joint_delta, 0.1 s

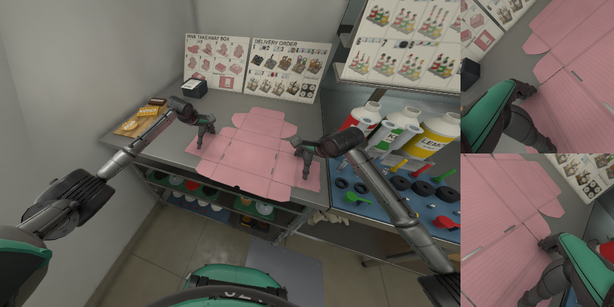R joints 27 35 -24 109 27 -82 29, 513 -204 21, -10 0 -100, 99 3 -10, 96, tips 15 -12 123, 21 106 124, 4 106 126, -13 107 122, -28 104 102. L joints 50 30 -40 80 42 -70 10, 613 186 20, -9 3 -100, -95 31 9, 96, tips 15 12 123, 21 -106 124, 5 -108 125, -13 -107 122, -28 -104 102. Torso joints 254. Base. Head 7 42. Camera 127 17 486, 66 8 -75, 12 -99 -1

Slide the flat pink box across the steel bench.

R498481476524475477526500t500500500i500500500m501498500r500500500l500500500 L471545520541525493490500t500500500i500500500m499503501 B500500500
